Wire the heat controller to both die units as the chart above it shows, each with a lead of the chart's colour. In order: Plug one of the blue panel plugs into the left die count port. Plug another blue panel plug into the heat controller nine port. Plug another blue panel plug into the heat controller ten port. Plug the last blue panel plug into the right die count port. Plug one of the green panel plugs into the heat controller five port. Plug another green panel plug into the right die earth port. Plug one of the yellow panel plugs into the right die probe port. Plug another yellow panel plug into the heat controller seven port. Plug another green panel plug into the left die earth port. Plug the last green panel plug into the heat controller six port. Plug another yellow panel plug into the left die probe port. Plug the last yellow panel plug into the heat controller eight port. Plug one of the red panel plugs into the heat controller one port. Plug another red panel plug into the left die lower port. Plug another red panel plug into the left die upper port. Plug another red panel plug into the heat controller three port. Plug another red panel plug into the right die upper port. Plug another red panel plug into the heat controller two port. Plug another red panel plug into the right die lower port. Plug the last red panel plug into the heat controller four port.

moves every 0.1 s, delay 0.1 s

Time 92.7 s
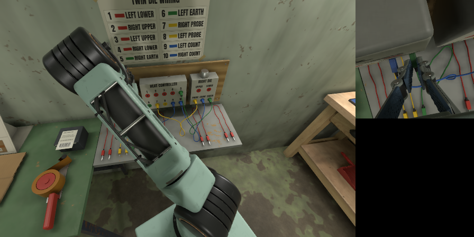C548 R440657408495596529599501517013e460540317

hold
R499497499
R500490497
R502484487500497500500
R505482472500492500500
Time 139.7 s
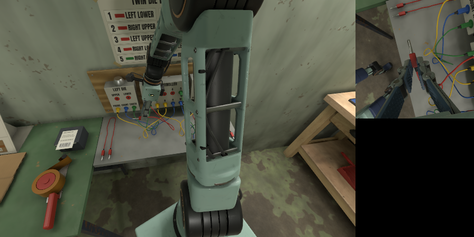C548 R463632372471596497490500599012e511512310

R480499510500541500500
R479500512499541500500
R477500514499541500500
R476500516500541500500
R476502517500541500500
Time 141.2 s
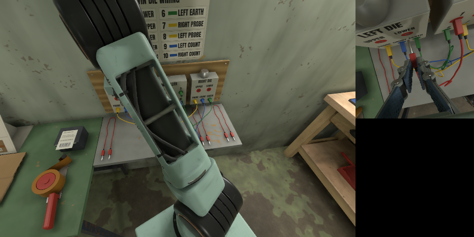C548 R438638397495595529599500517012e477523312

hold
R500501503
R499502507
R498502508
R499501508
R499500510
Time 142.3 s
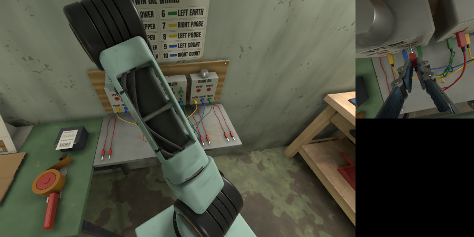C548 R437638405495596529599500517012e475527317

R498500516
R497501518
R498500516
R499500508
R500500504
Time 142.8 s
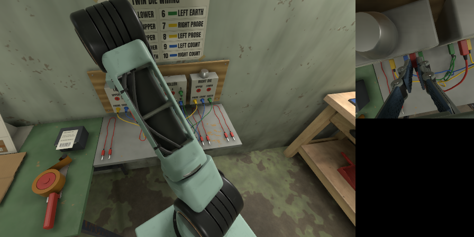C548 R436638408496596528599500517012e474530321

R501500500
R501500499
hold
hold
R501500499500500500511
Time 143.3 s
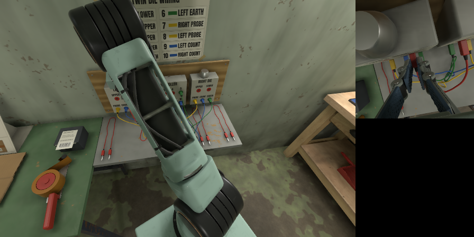C548 R436638407495595529599500517012e475528319

hold
hold
hold
R499496499
R500489497
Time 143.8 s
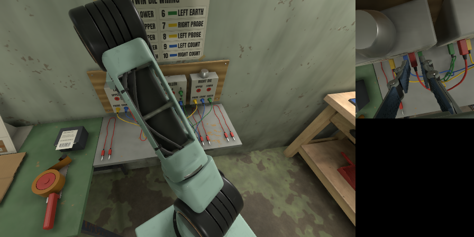C548 R436638407495595529599500517023e475528319

R502484487500497500500
R505483472500491500500
R505485461501481500500
R503492456501471500500
R500498458500464499500
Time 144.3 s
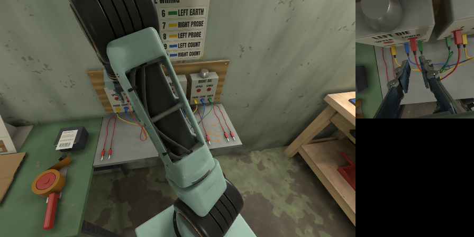C548 R438631396490595529595500532023e483519311

R496500461500460499500
R493500465500459500500
R491500468499458500500
R489502472499457499500
R487506476499457499500
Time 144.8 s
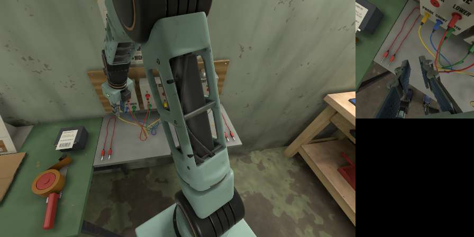C548 R436630375474595515548499587023e497513308

R486511478499457500500
R485514483500458501500
R484518486500457501500
R483520490500457500500
R482523494500458500500
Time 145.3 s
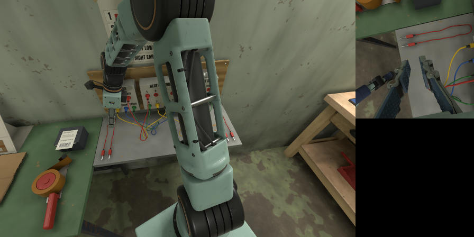C548 R428637364472596491469500595023e499519320

R481526497501457500500
R481529499501458501500
R481531499500459501500
R482534498501460501500
R483536498501461501500
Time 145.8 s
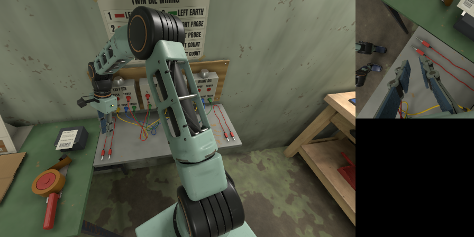C548 R418652362487595473410501544023e488538338

R486534498501466500500
R490532499501472500500
R495526499501481501500
R498519500501490501500
R500511500501496501500
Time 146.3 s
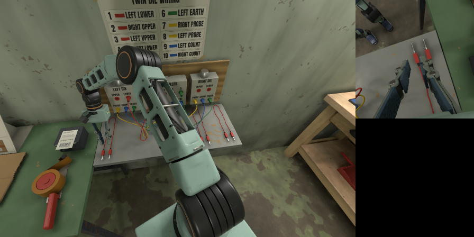C548 R412669361505595470401500486023e476558345

R500505500
hold
hold
hold
hold
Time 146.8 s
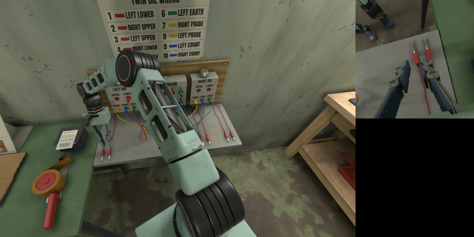C548 R412672361505596471401500483023e475560345

R500505500
R499512499
R499520499
R499525500
R500523500
R500518500
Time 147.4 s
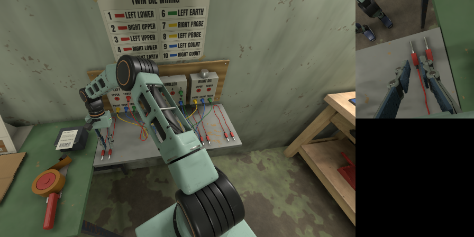C548 R411680361505596471401500483023e473565347

R500511500
R500506500500500500477
R500503500
hold
hold
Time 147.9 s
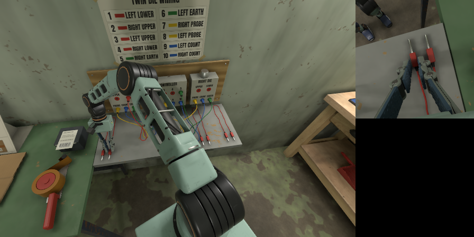C548 R412686361505595471402500483013e472569347

hold
hold
R500499500
R500494500500501500500
R500486500500504500500
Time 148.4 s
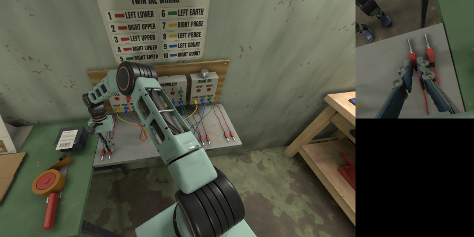C548 R412686361505595471402500483012e472569347

R501474501500513500500
R501465503500522499500e512469494
R502460509499529499500e516466492
R502459514499534500500e519466492
R504460518499537500500e520467490
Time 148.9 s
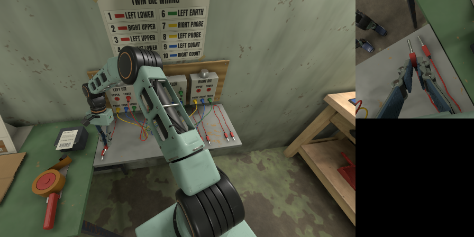C548 R412671363496596471401500514012e478556345

R505462520499538500500
R505466520499538500500
R506468520499538500500
R507472518499538500500
R508474518499539500500
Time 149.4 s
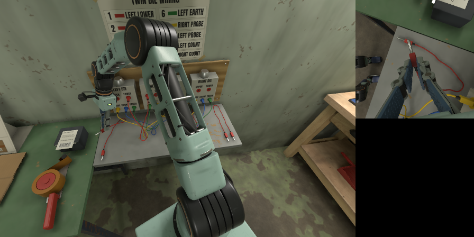C548 R414651373478596481435500576012e487539338

R508477516499540499500
R508480514499540499500
R508484511500541499500
R508488508500541499500
R508494504500541500500
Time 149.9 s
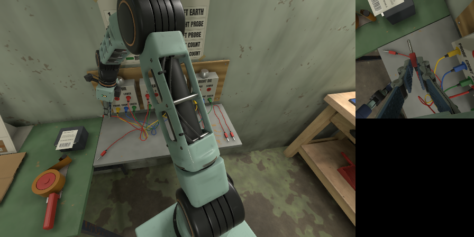C548 R419639382471596502506500600012e489526325

R509498502499541500500
R509500502499542499500
R508500504499542499500
R505501508500541499500
R503501513500539499500
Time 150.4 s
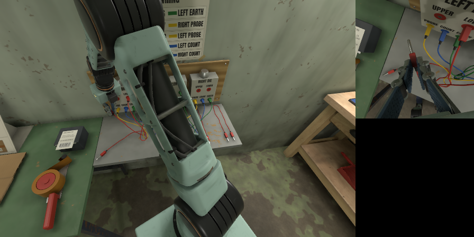C548 R423637384480596521575501567012e481520311

R500501517500533500500
R498501519500525500500
R498501517500515500500
R499501513500506500500
R500500507500502500500
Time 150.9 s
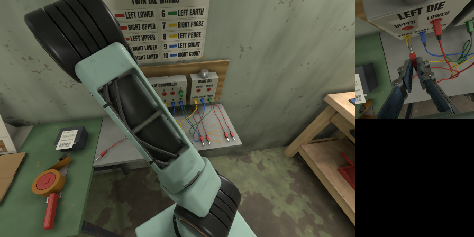C548 R423637393495596529598500519012e469527308

R500500502
hold
hold
R500502503502500501500
R499503507503500501500
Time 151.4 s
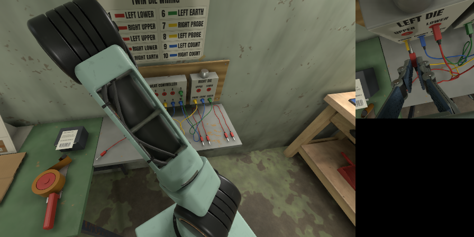C548 R423637395495595529599500517012e468528310

R499502508502500501500
R499500509
R499500509
R498500510
R498500511
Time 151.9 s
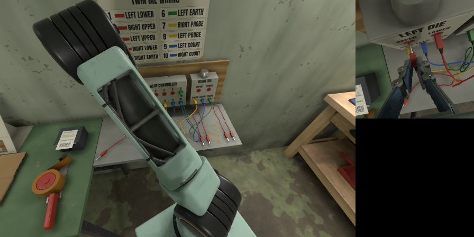C548 R422638399494595532599501517012e467529311

R498500512
R498500514
R498500515
R498500518503500501500
R498500520
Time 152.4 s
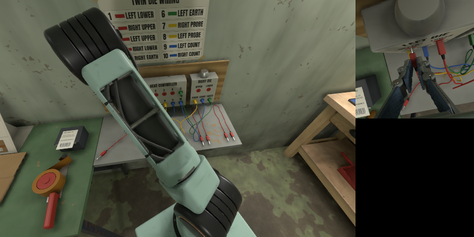C548 R421638403495595529599500517012e466532316

R498501518
R499501512
R500500505
R501500500
R501500500
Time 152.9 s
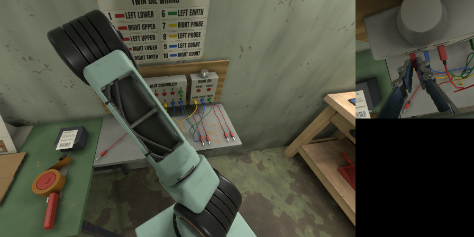C548 R421638405494595531599501517012e466533317

R501500500
hold
hold
hold
hold
R501500500501501500511
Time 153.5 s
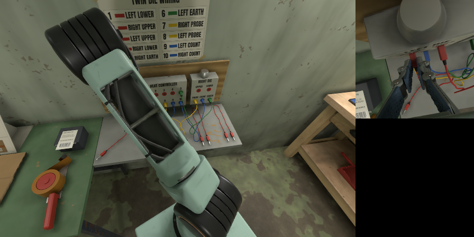C548 R421638405494595532599501517012e467533316

hold
hold
hold
hold
R500494498
